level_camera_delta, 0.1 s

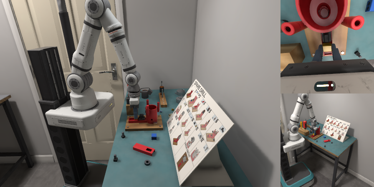R -51 502 856, 1 100 -1, -2 -1 -100, 25. Camera 564, -2 39 92, 100 5 0

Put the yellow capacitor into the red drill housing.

R500505500500500500491
